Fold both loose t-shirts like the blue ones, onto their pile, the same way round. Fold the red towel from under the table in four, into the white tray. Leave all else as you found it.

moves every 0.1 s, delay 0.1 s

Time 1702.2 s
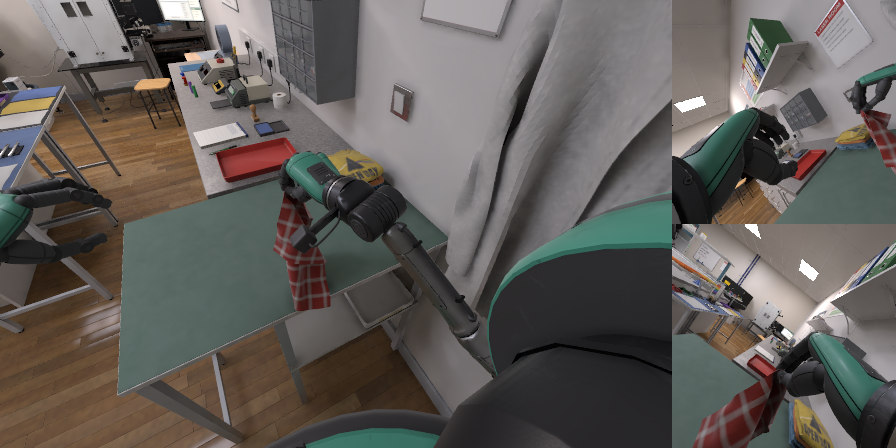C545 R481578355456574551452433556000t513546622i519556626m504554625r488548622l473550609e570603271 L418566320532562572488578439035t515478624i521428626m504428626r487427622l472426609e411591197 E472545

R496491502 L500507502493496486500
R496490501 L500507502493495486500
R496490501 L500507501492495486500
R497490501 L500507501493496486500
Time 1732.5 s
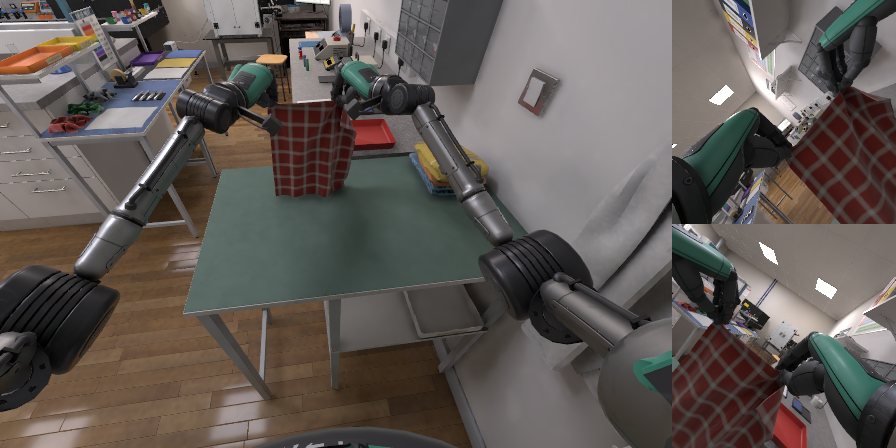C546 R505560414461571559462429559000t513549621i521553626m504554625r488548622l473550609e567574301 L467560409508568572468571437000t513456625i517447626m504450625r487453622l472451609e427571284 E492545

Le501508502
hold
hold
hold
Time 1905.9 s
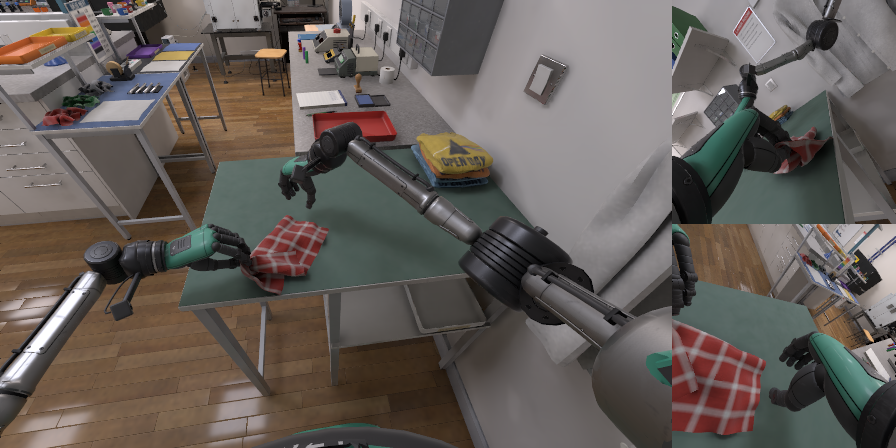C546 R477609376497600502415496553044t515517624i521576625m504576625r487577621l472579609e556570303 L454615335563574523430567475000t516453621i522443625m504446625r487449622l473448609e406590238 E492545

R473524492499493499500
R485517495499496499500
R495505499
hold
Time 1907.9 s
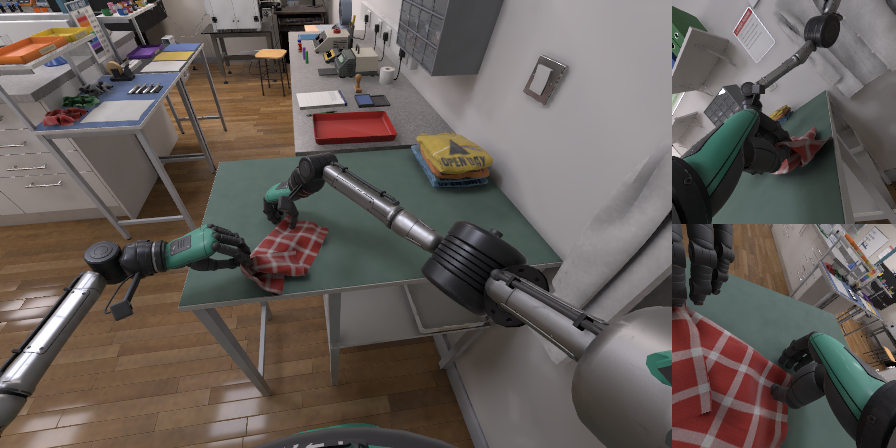C546 R469624374499600501410498544034t515523624i521571625m504571626r487572621l472574609e547571302 L454615335563574523430567475000t516453621i522443625m504446625r487449622l473448609e406590238 E492545

R501503500
hold
Rt500501501i500498500m500498500r500497500l500497500
R502503499t500502500r500493500l500493500
R503503499t501508499i500495499m500497499
R503503499t500504500i500497500m500497500r500498500l501498500
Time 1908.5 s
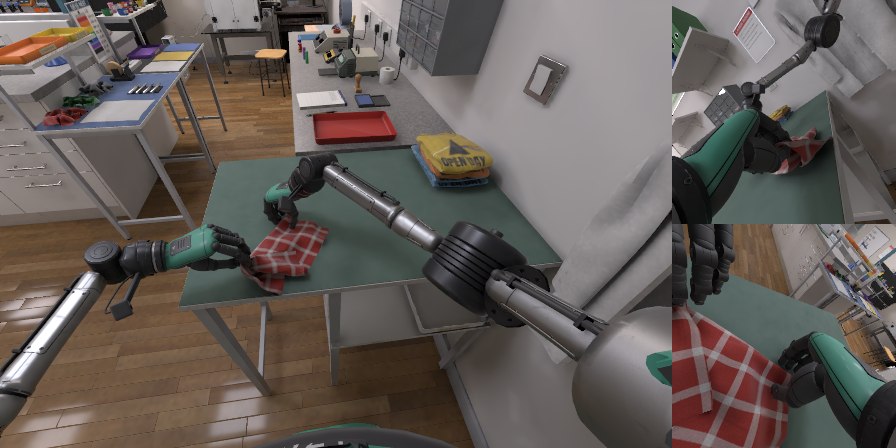C546 R470624373499600501410499544030t515524624i521569625m504570626r487568622l472569609e548571302 L454615335563574523430567475000t516453621i522443625m504446625r487449622l473448609e406590239 E492545

R503503499t501505499m500498499r500497500l501498500
R503503499t500499500m500499500r500499500
R503503499t500503500i500496500m500495500r500496500l500496500
R503502498t500501501i500495500m500496500
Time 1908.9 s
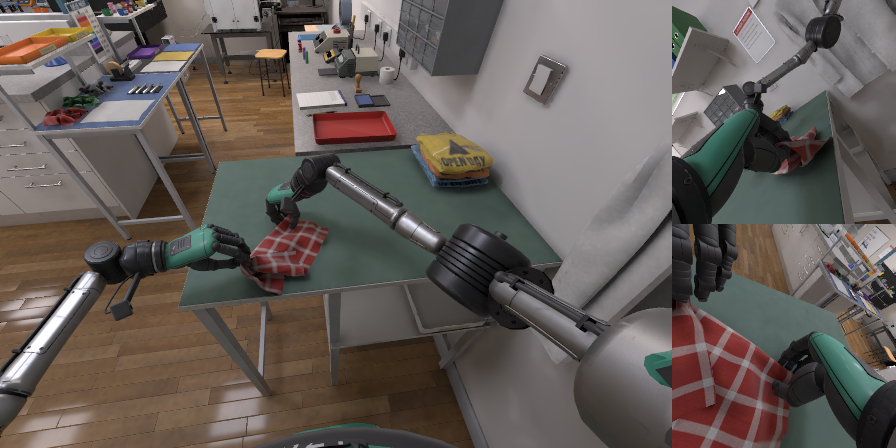C546 R471625373499600501410499544022t515529623i521566625m504566625r487564622l473566609e550572301 L454615335563574523430567475000t516453621i522443625m504446625r487449622l473448609e406590238 E492545

R503502498t500501501i500495500m500495500r500495500l500496500
R503503499t500502501i500495500m500495500
R503503499t500502501i500495500r500496500l500496500
R504503498t500502501i500495500m500495500r500497500
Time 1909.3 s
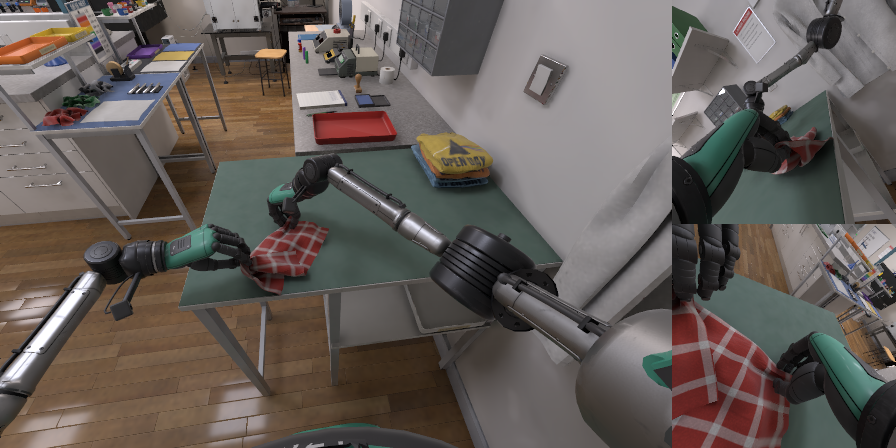C546 R472624373499600501410498544013t515532624i521560625m504561625r487560622l473562609e551573301 L454615335563574523430567475000t516453621i522443625m504446625r487449622l473448609e406590238 E492545

R504503498t500503501i500495500m500495500r500495500l500495500
Rt500503501i500494500m500494500r500495500l500494500
R503503499t500504500i500494500m500493499r500495500l500494500
R503503499t500505500i500494499m500493499r500495500l500494500
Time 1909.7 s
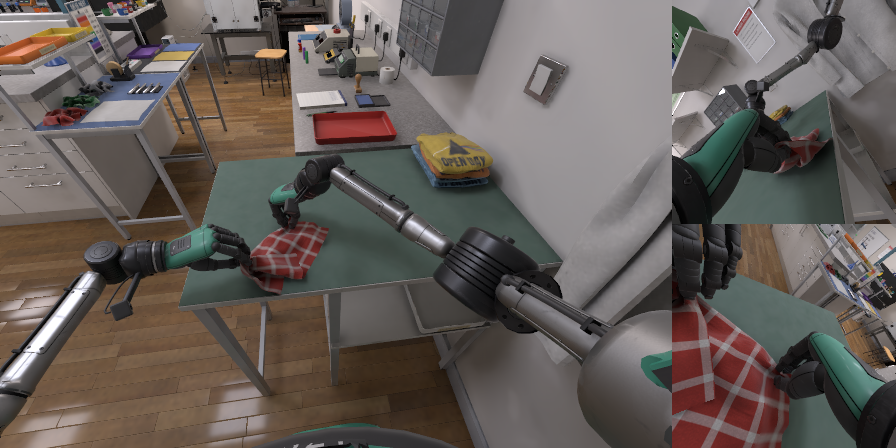C546 R473624372498600501410498544003t515537625i521554626m504557626r487554622l472556610e552573301 L454615335563574523430567475000t516453621i522443625m504446625r487449622l473448609e406590238 E492545

Rt500505500i500493499m500493499r500495500l500494500
Rt500506500m500493499r500495500
Rt500507498i500495499m501496498
Rt501519493i499489496m501493496
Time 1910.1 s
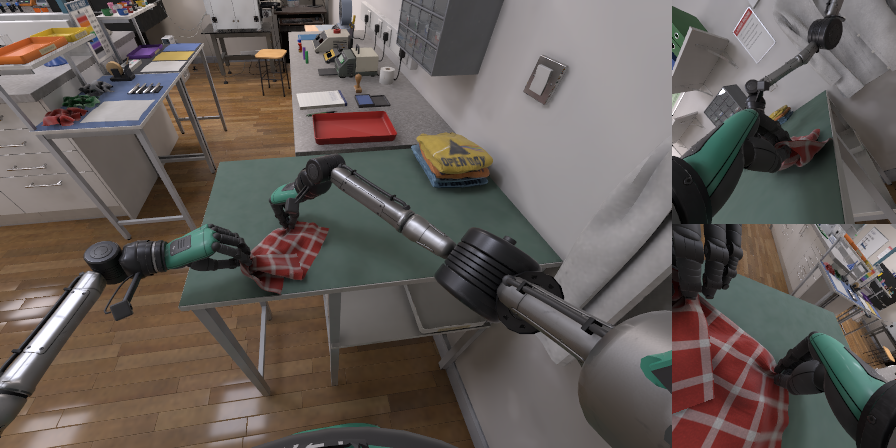C546 R473624372498600501410498544000t515539626i522552626m503553627r487548622l472549610e553574301 L454615335563574523430567475000t516453621i522443625m504446625r487449622l473448609e406590239 E492545

Rt503529487i498483493m501490494
Rt503532485i497482492m501488494
hold
R501504500m501489495
hold
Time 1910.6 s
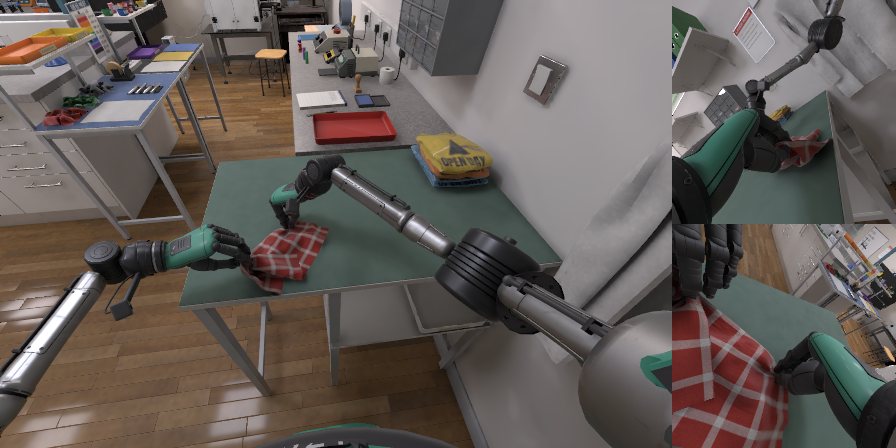C546 R473624372498600501410498544000t515541625i524550626m504553627r487547622l472549610e553574301 L454615335563574523430567475000t516453621i522443625m504446625r487449622l473448609e406590239 E492545

hold
hold
R501499500
R502495499500501500500
R502492500
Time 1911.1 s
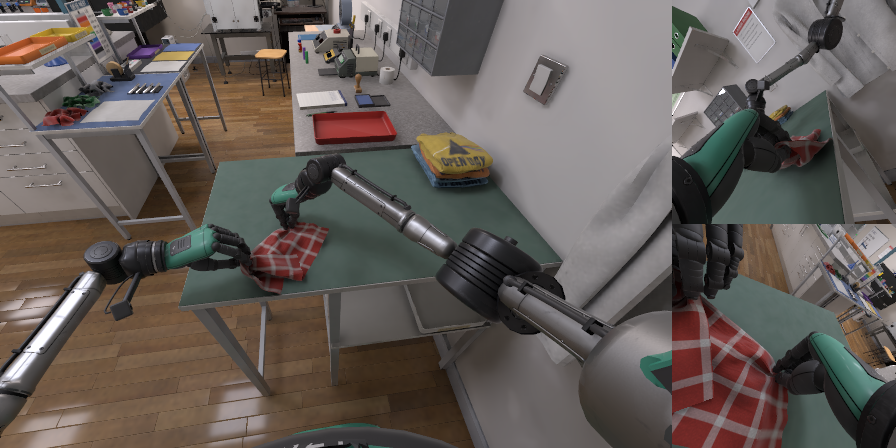C546 R474624372499600501410498544000t514542625i524550626m503552627r487547622l472549610e553574301 L454615335563574523430567475000t516453621i522443625m504446625r487449622l473448609e406590238 E492545

R501490499500501500500t504530486
R502488498500502500500
R503487497501503501500
R503487497501504501500i495483492m502488494
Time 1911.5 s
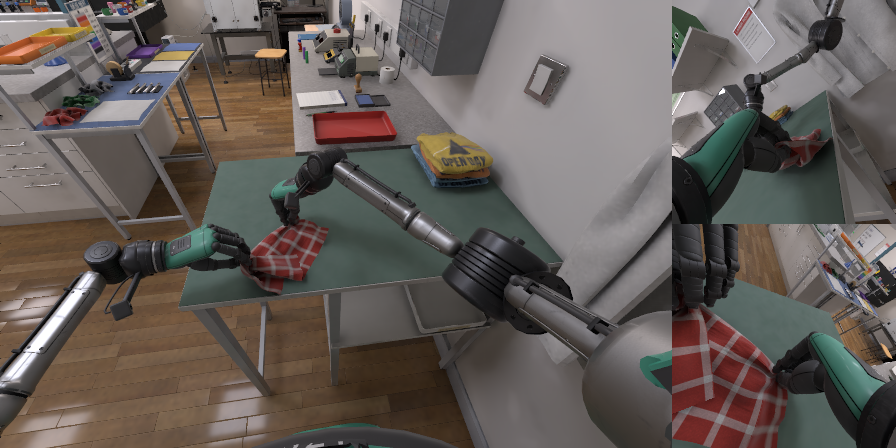C546 R475619371498600501412497547000t514543624i524550626m503553627r487547622l472549610e556574301 L454615335563574523430567475000t516453621i522443625m504446625r487449622l473448609e406590238 E492545

R502488498500504501500
R501493499
R500498499i498481492
hold
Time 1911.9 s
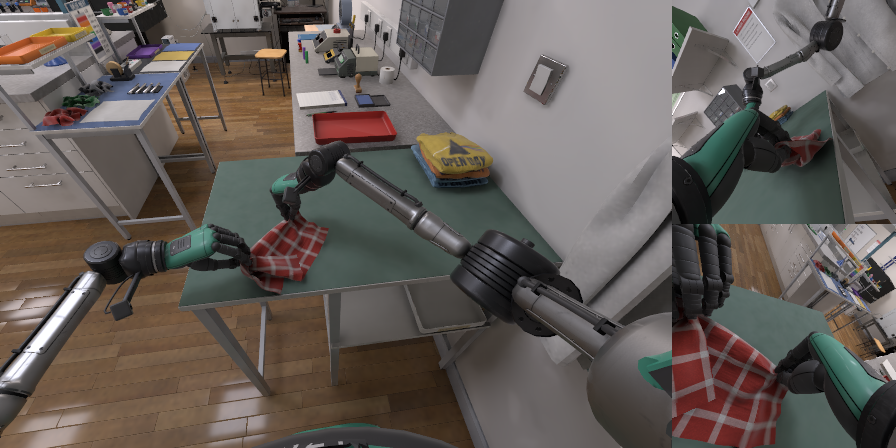C546 R475615370497600502413497550000t513543624i521552626m503553627r487547622l472549610e558574300 L454615335563574523430567475000t516453621i522443625m504446625r487449622l473448609e406590238 E492545

hold
R505501498500498500500
R510503497500496499500
R513504497499495499500
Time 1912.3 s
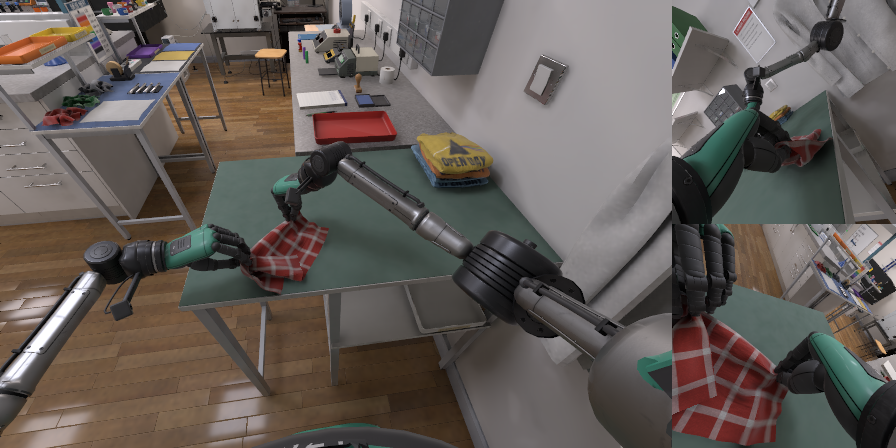C546 R477616370497600502412497548000t513543624i521551626m503553627r487547622l472549610e559575300 L454615335563574523430567475000t516453621i522443625m504446625r487449622l473448609e406590238 E492545

R512504497499496499500
R509507497
R507510497500499500500
R506512497
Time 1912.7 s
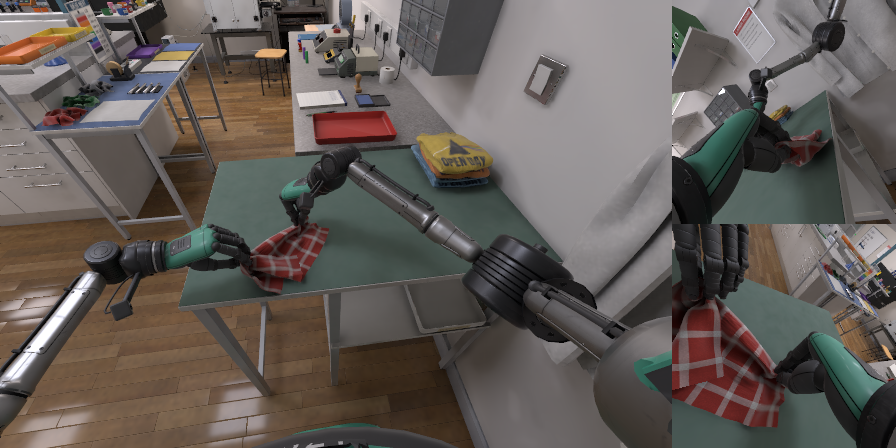C546 R481619368499600501410498544000t513543624i521551626m503553627r487547622l472549610e562576299 L454615335563574523430567475000t516453621i522443625m504446625r487449622l473448609e406590238 E492545

R506511497i498482492
R504506498t505519491i499489495m501493495r500504500l499504500e505500500
Rt503501498i500503499m501504498r500512500l499509500
R502504501t502488500i499512499m501511499r500515500l500515500
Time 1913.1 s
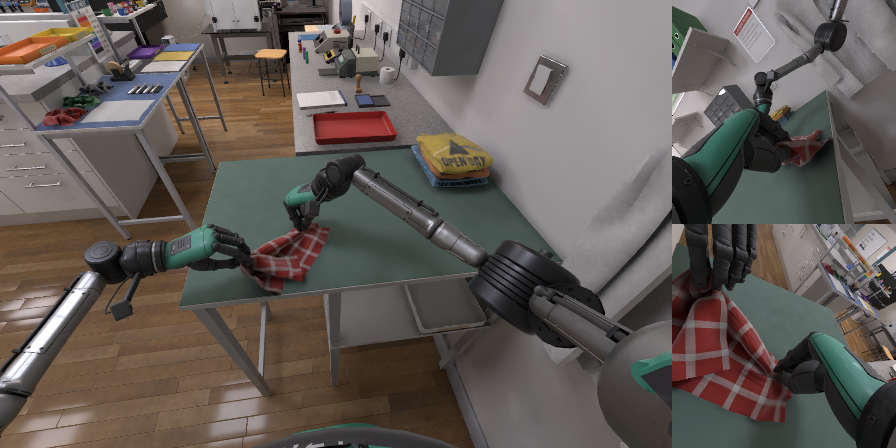C546 R483622367498600501410498544000t512543624i522552626m503555626r487552622l472553609e565577299 L454615335563574523430567475000t516453621i522443625m504446625r487449622l473448609e406590239 E492545

Rt503485501m501511499r500512500
Rt502486501i499512500m501509499r500507500
Rt500494500i500505500m500503499l501504500
Rt500499500i500501500r500502500
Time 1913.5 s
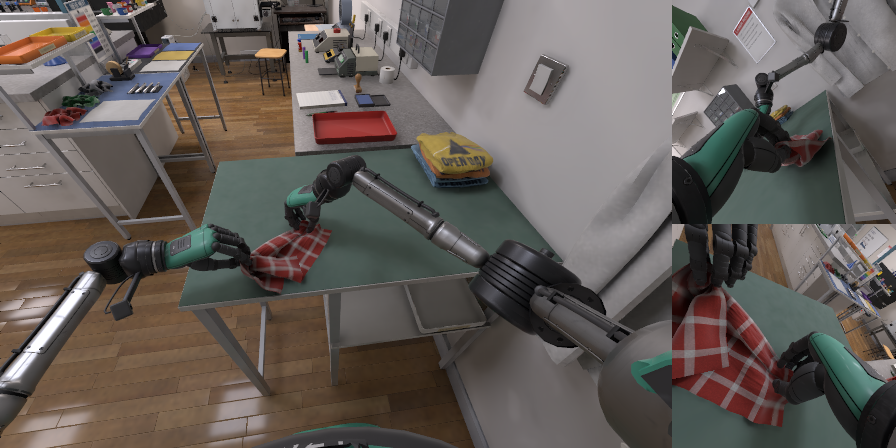C546 R483623367498600501410498544021t515529624i521565625m504565625r487564622l472564610e565577298 L454615335563574523430567475000t516453621i522443625m504446625r487449622l473448609e406590238 E492545

R500499500t500498500i500502500m500502500r500504500l500505500
R498498501t500494500i500506500m500506500r500507500l500508500
R497497502t500494500
R497493502r500504500
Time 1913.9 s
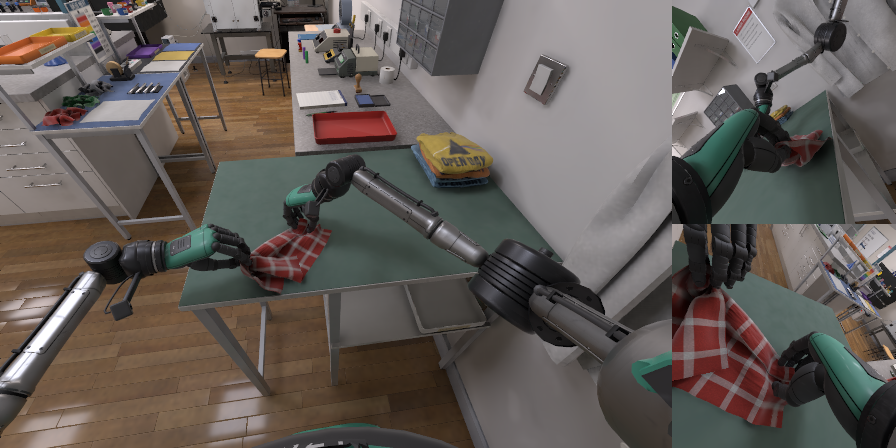C546 R482622368498600501410498544029t515525624i521569625m504569625r487569622l472572610e564577298 L454615335563574523430567475000t516453621i522443625m504446625r487449622l473448609e406590238 E492545

R498489501
R499492500
hold
hold
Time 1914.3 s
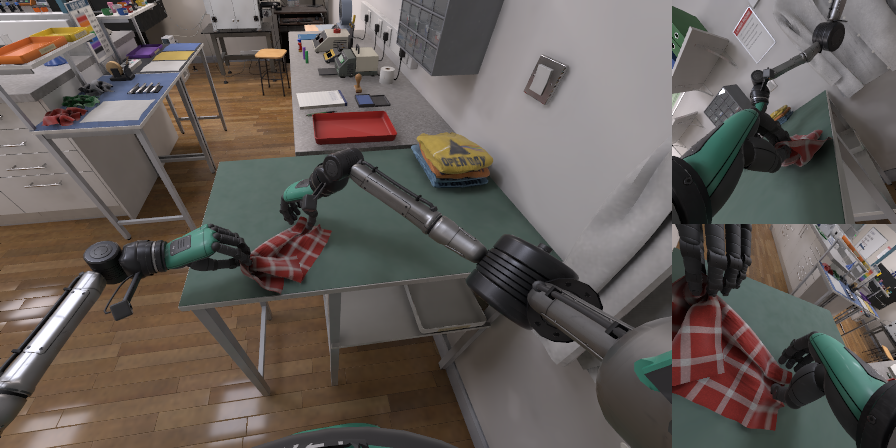C546 R482619368498600501410498544033t515523624i521571625m504572625r487572622l473574610e564575299 L454615335563574523430567475000t516453621i522443625m504446625r487449622l473448609e406590238 E492545

R497492501
R493485503
R491488504
R491497504
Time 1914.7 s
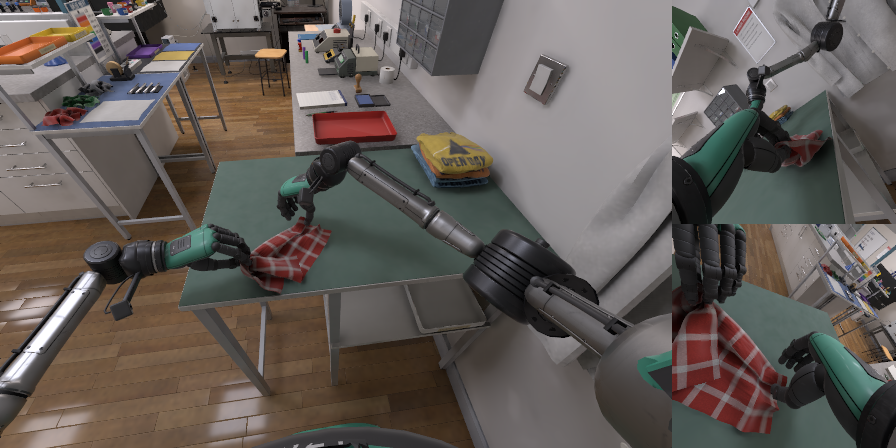C546 R480615369498600501410498544033t515523624i521571625m504572625r487572622l473574610e563574300 L454615335563574523430567475000t516453621i522443625m504446625r487449622l473448609e406590238 E492545

R491501504
R492502504
R495506503
R498510501
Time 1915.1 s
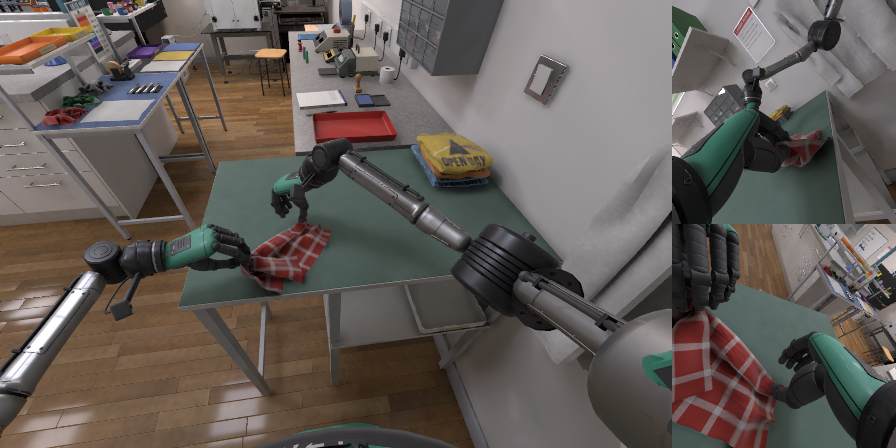C546 R476616371498600501410498544033t515523624i521571625m504572625r487572622l473574610e558573301 L454615335563574523430567475000t516453621i522443625m504446625r487449622l473448609e406590238 E492545

R500512499
R501513499
R500514500
R500514500
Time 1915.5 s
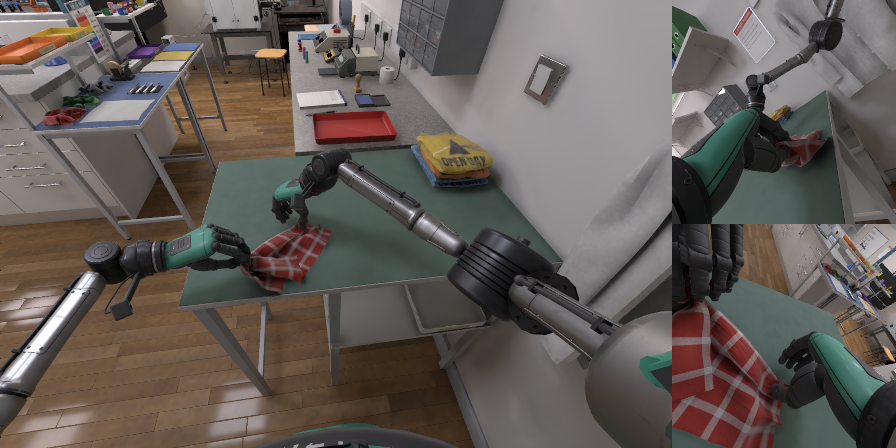C546 R476622371498600501410498544033t515523624i521571625m504572625r487572622l473574610e556574300 L454615335563574523430567475000t516453621i522443625m504446625r487449622l473448609e406590238 E492545

R500509500
hold
hold
hold
R502502499t500502500i500498500m500498500r500498500l500498500
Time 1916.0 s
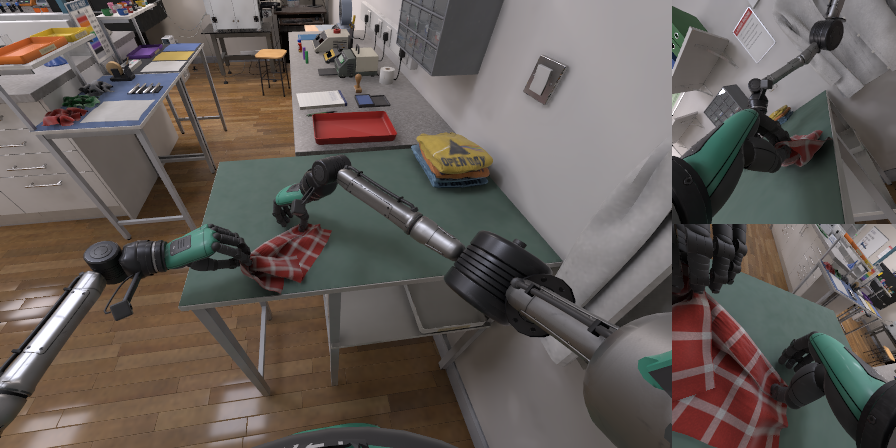C546 R476624371498600501410498544034t515523624i521571625m504572625r487572622l473574610e556575300 L454615335563574523430567475000t516453621i522443625m504446625r487449622l473448609e406590238 E492545

R503502498t500504500i500499500m500499500r500495500l500495500
R504502498t501513497i500495499m500498499
R504502498t500503500i500497500m500497500r500496500
R504502498t500502501i500497501m500496501r500497500l500497500
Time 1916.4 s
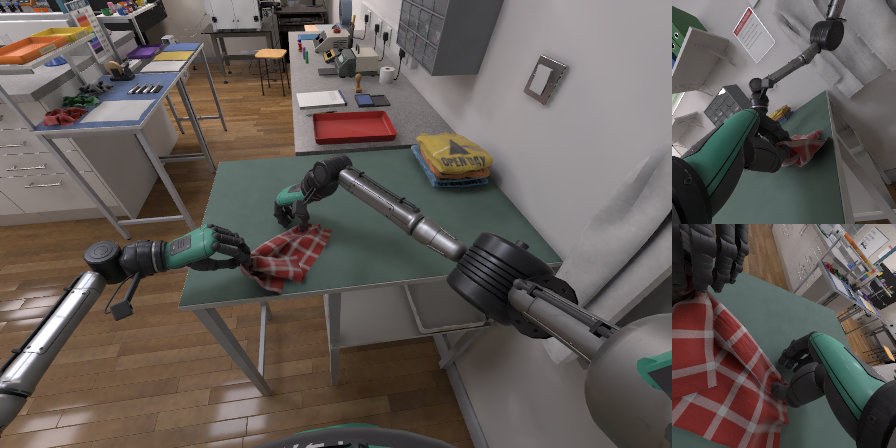C546 R477624370499600501410498544024t515529623i521568625m504570624r487567622l472569610e558575300 L454615335563574523430567475000t516453621i522443625m504446625r487449622l473448609e406590238 E492545

R503501499i500498501r500495500l500495500
R504502499t500500501i500496500m500496500
R504502498t499501501i500494500m500495500r500495500l500495500
R505503498t499501501i500495500m500495500
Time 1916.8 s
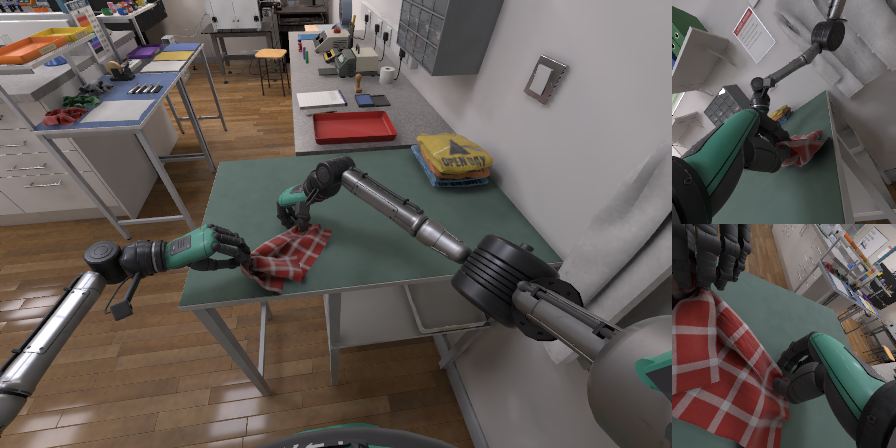C546 R478624370498600501410498544018t516533624i521565625m504566625r487563622l472565610e559576299 L454615335563574523430567475000t516453621i522443625m504446625r487449622l473448609e406590238 E492545

R505503498t500501501i500495500m500495500r500496500l500496500
R505503498t500501501i500495500m500495500
R505503498t500504499i500495499m500498499r500495500l500495500
R505503498t501514495i499489496m500495498r500495500l500495500
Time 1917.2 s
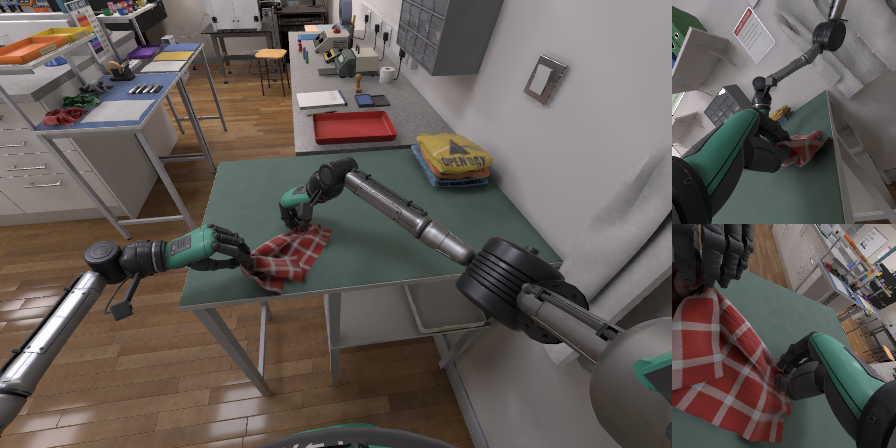C546 R480624369498600501410498544005t516539623i521559626m504560625r487558622l472560610e560576299 L454615335563574523430567475000t516453621i522443625m504446625r487449622l473448609e406590238 E492545

R505503498t502523489i499484493m500492496r500495500l500495500
hold
hold
Ri499485494
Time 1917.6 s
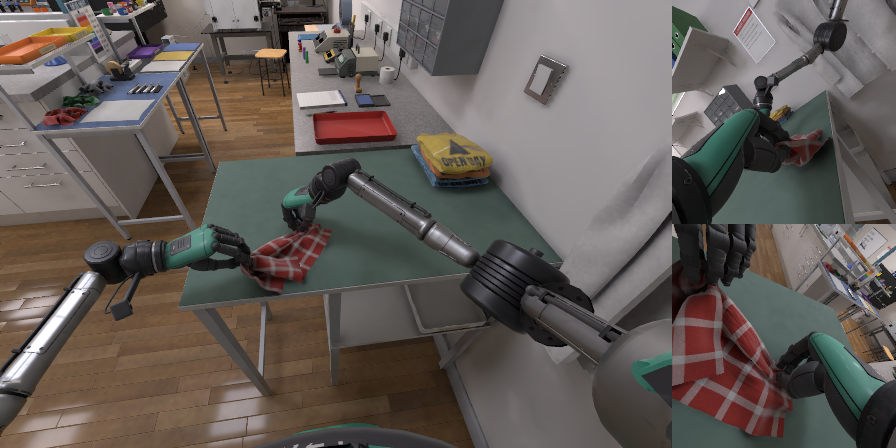C546 R481625369498600501410498544000t516543622i521557625m504558625r487553622l472555610e562577298 L454615335563574523430567475000t516453621i522443625m504446625r487449622l473448609e406590238 E492545

Rm501492497
hold
Ri499484494
Rt502521490r500499500
Rl500499500
hold
Rm500492497
hold
R502502499
R502498499
R502494499
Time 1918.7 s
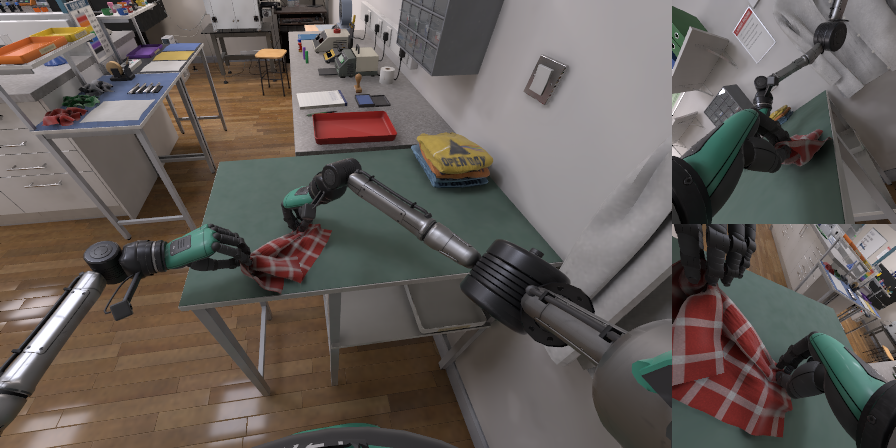C546 R481624369498600501410498544000t516543622i521557625m504558625r487551622l472553610e562577298 L454615335563574523430567475000t516453621i522443625m504446625r487449622l473448609e406590238 E492545

R501491499m501492497
R500489499i498484494
R500488500r500499500
R500487500t503522490l500499500
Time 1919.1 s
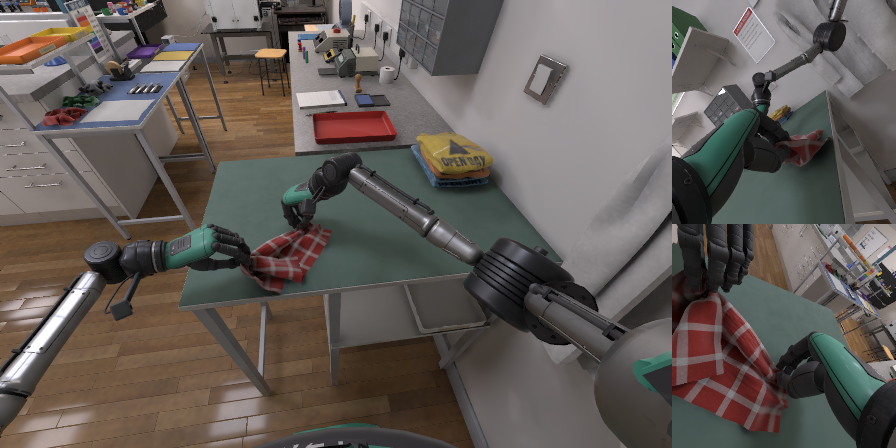C546 R481621368498600501410498544000t516543622i520557626m504556625r487551622l472553610e563576299 L454615335563574523430567475000t516453621i522443625m504446625r487449622l473448609e406590238 E492545

R500488499i500483493
R500488499m500493497
Rt503522489
R500497500
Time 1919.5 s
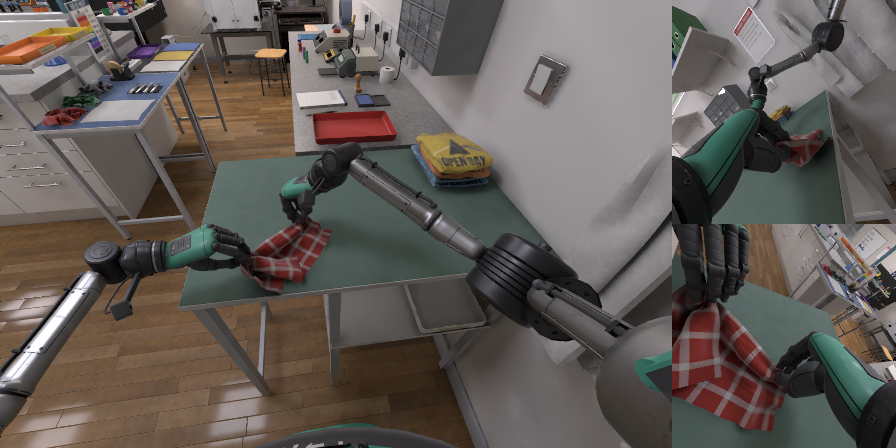C546 R481616368498600501410498544000t516543623i521557626m504556625r487550622l472552610e564575300 L454615335563574523430567475000t516453621i522443625m504446625r487449622l473448609e406590238 E492545

Rt502523489r500499500
hold
R501498499 L500498500
R506488496500504500500i499482493l501499500 L501489499500499500500
R512478493501508501500m501492496 L501479498500498500500
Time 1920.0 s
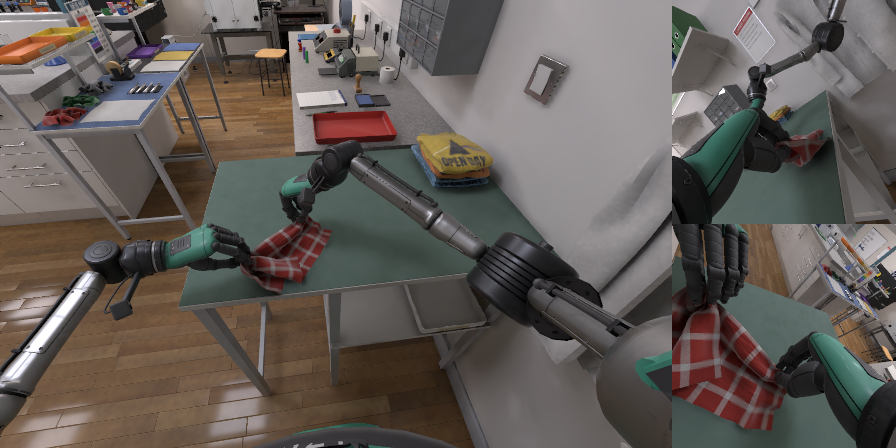C546 R482615367498600501410498544000t516543623i521557626m504556625r487550622l472552610e564575300 L455614335563574523430567475000t516453621i522443625m504446625r487449622l473448609e406590238 E492545

R514473492501509501500 L501474498500498500500e490493495
R515473490500509501500 L502474498500498500500e489492496
R514477488500510501500 L502478498500498500500
R514481486501510501500 L502482498500497500500
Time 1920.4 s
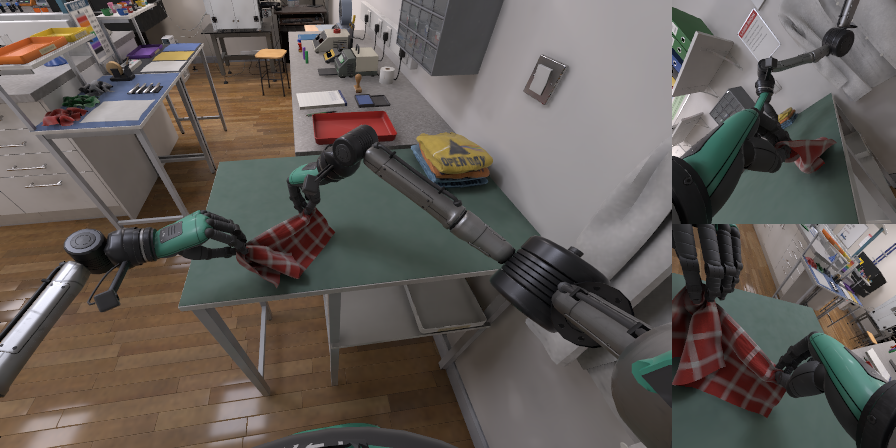C546 R488603364497600502418496556000t516543623i521557626m504556625r487550622l473551610e572575298 L455603334562574525431567473000t516453621i522443625m504446625r487449622l473448609e402587236 E492545

R514483485501510500500 L503482497
R514483485500510500500e517498495 L503482497500498499500
R514482485500510501500 L502483497500497499500
R514483484500510501500 L502483497500498500500
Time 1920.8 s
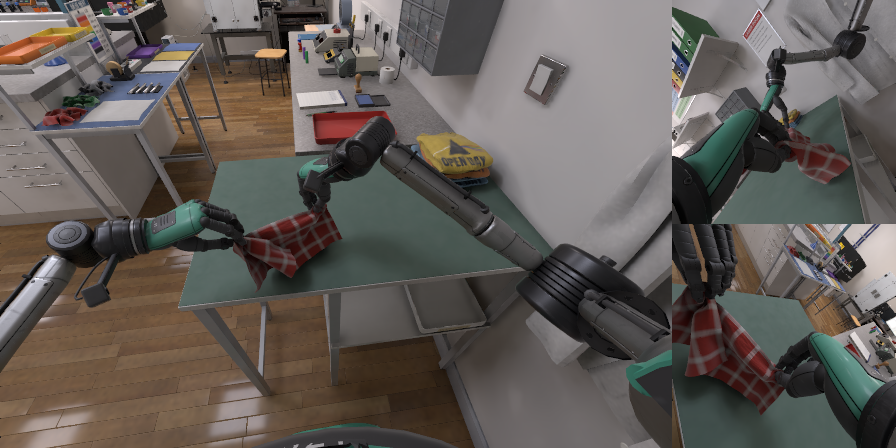C546 R494596357496600504427494569000t516543623i521557626m504556625r487550622l473551610e580576295 L456596333561574528432567470000t516453621i522443625m504446625r487449622l473448609e399586234 E492545

R514483484500510500500 L503483497500498500500
R514483485501510500500 L503483497500498500500
R513485483501511501500 L502485497500497500500
R512488480501511501500 L502488497500497500500
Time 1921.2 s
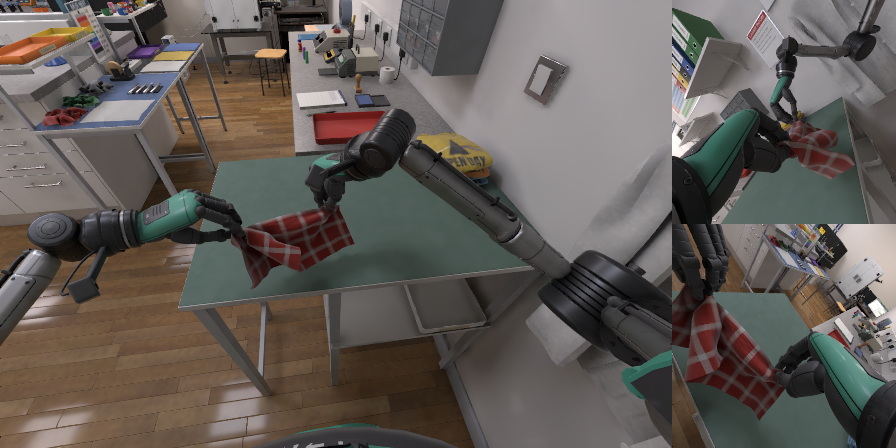C546 R501588349495600506441492580000t516543623i521557626m504556625r487550622l473551610e587576292 L457588332560574530433567467000t516453621i522443626m504446625r487449622l473448609e397583232 E492545

R512489478501511500500 L503489497500497500500
R512488478501511500500 L503488497500497500500
R511488479501511500500 L502488497500497500500
R510490480500510500500 L502489497500497500500
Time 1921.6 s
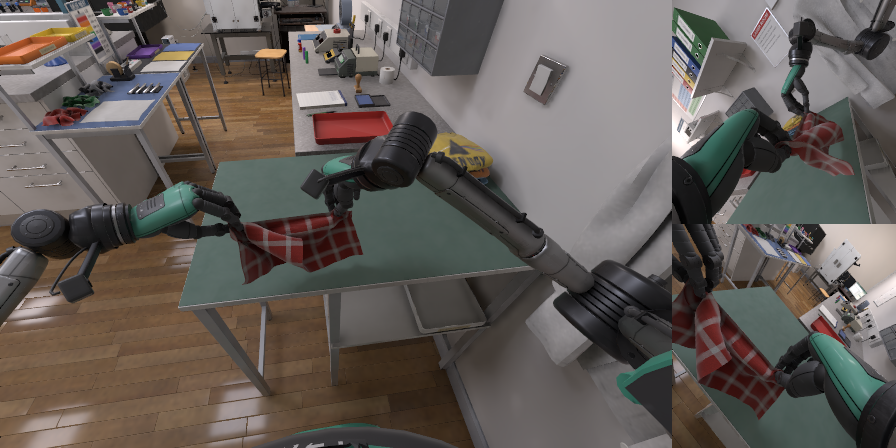C546 R506583340496599509456490589000t516543623i521557626m504555625r487550622l473551610e591577289 L459583331558574533435567464000t516453621i522443626m504446625r487449622l473448609e395582230 E492545

R507493488500507500500 L501493498
R503497496
hold
hold
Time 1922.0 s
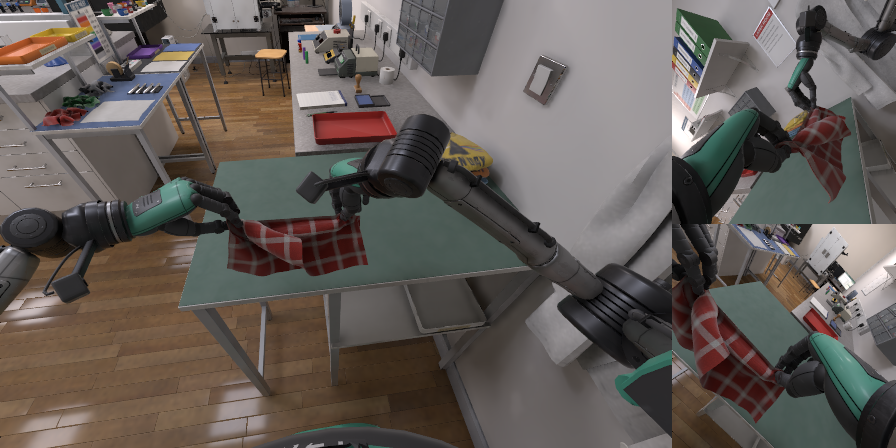C546 R508581337496599510462489592000t517543623i522557626m504555625r487550622l473551610e591577289 L459581330558574534435567463000t516452621i522443626m504446625r487449622l473448609e394581229 E492545

hold
hold
hold
hold
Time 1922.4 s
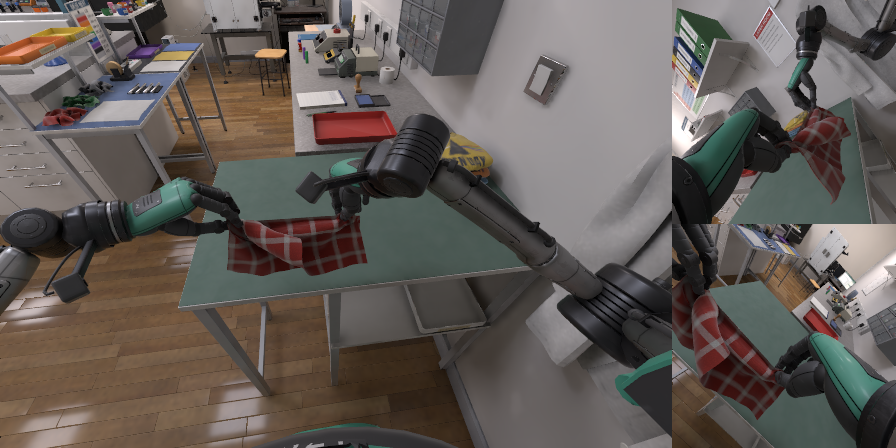C546 R508581337496599510461490592000t517543623i522557626m504555625r487550622l473551610e591577289 L459581330558574534435567463000t516452621i522443626m504446625r487449622l473448609e394581229 E492545

hold
hold
hold
hold
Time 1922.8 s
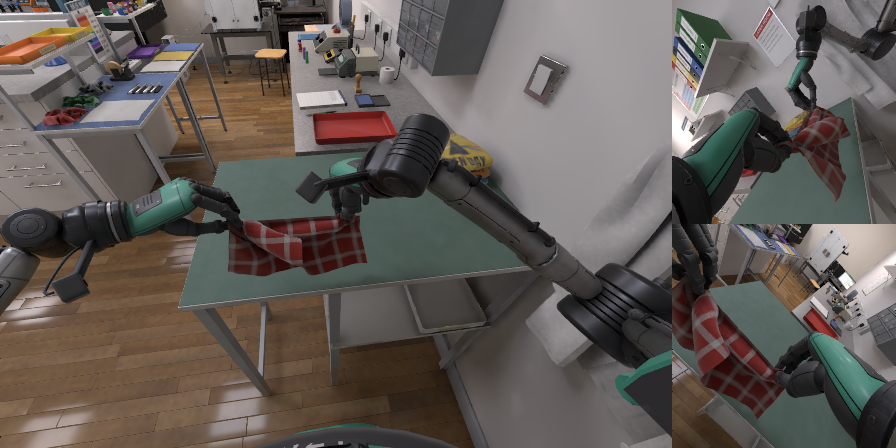C546 R508581337496599510461490592000t517543623i522557626m504555625r487550622l473551610e591577288 L459581330558574534435567463000t516452621i522443626m504446625r487449622l473448609e394581229 E492545

hold
hold
hold
hold
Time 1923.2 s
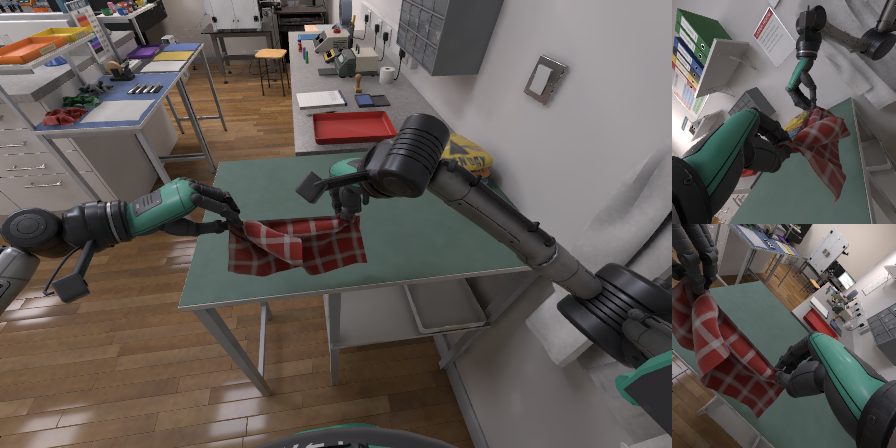C546 R508581337496599510461490592000t517543623i522557626m504555625r487550622l473551610e591577289 L459581330558574534435567463000t516452621i522443626m504446625r487449622l473448609e394581229 E492545

hold
hold
hold
hold
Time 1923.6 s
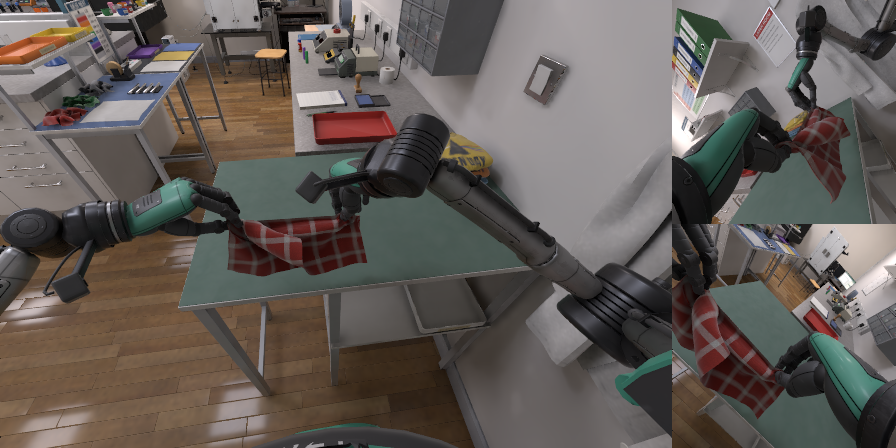C546 R508581337496599510461490592000t517543623i522557626m504555625r487550622l473551610e591577289 L459581330558574534435567463000t516452621i522443626m504446625r487449622l473448609e394581229 E492545

hold
R500501500500500500500 L500500500498504506500
R500501499500501500500 L501500500496508512500
R500501499 L501500500494510515500
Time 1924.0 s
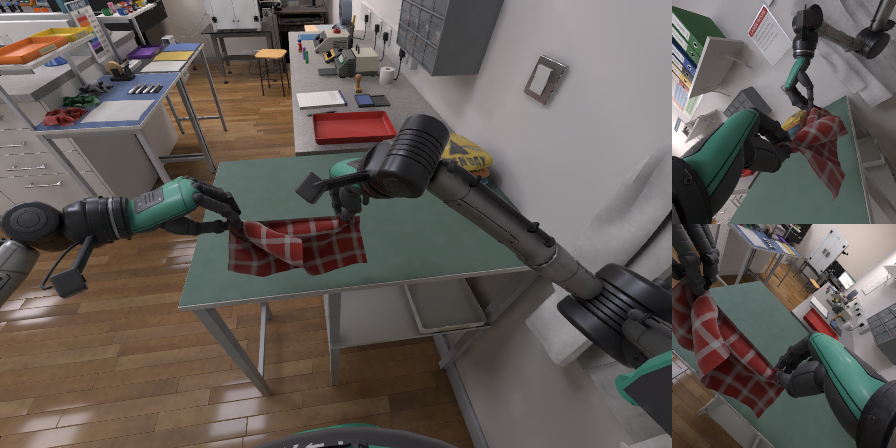C546 R508581337496599510462490592000t517543623i522557626m504555625r487549622l473551610e591577289 L459581330553580528428560466000t516452621i522443626m504446625r487449622l473448609e392578234 E492545

R500501499500501500500 L501500501494510515500
R501502499500502500500 L501499500494509515500
R501501498500502500500 L501500500494509515500
R500501498500502500500 L501500500495510515500
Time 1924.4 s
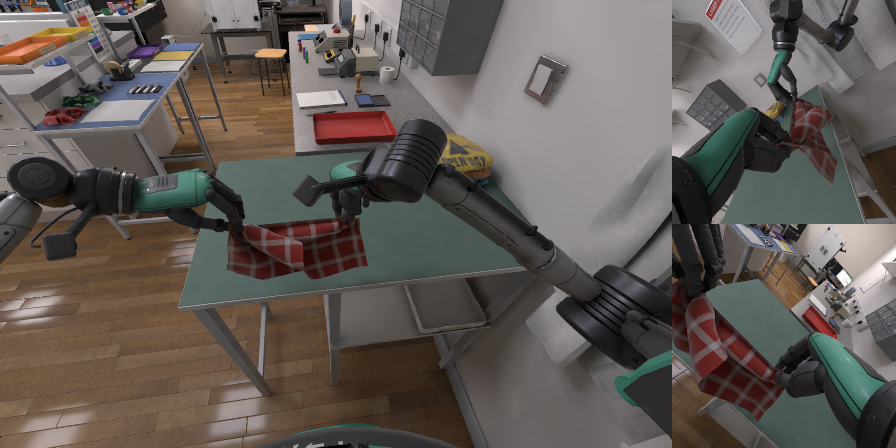C546 R508582336496599510464490593000t517543623i522557626m504555625r487550622l473551610e591577288 L459582329539591515414542471000t516452621i522443626m504445625r487449622l473448609e391573242 E492545

R500501498 L502500500495510515500
R501501498500501500500 L502500499496510515500
R501502498500502500500 L502500498498510515500
R501502498 L502501498498509516500
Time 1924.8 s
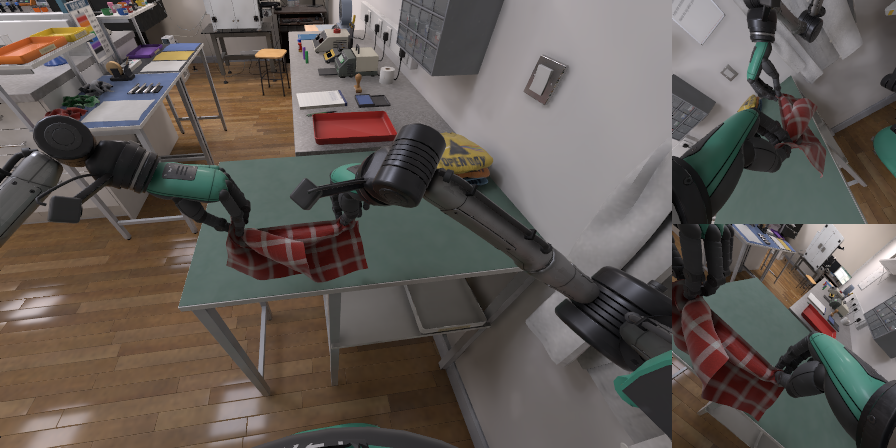C546 R508583335496599510467489594000t517543623i522557626m504555625r487550622l473551610e591578288 L459583329517598504403517485000t516452621i522443626m504445625r487449622l473448609e393568256 E492545

R501501498500501500500 L502501498498509516500
R501501498500502500500 L502501499499510515500
R501502499 L502501499499509514500
L501501499499506509500
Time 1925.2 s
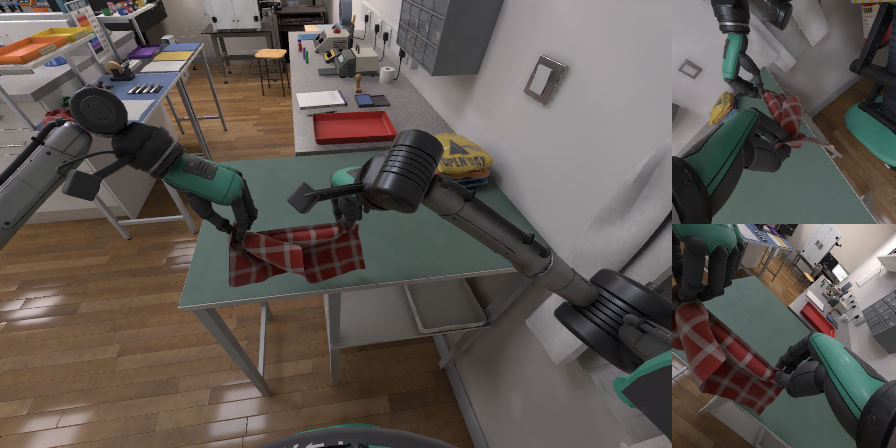C546 R508583334496599510469489594000t517543623i522557626m504555625r487550622l473551610e591578288 L460583328497600501400497497000t516452621i522443626m504444625r487449622l473448609e396565264 E492545

R501500500
hold
hold
hold
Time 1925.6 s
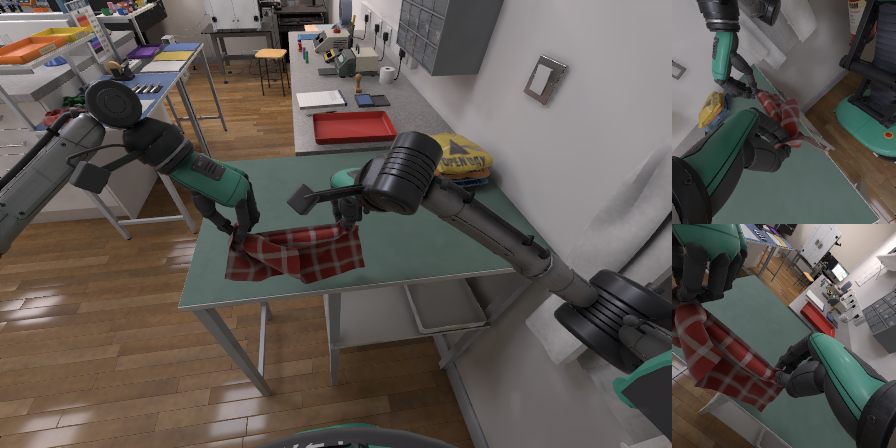C546 R508584334496599510469489594000t517543623i522557626m504555625r487550622l473551610e591578287 L460583328492600500400492501000t516451621i522443626m504444625r487449622l473448609e398564267 E492545

hold
hold
hold
hold
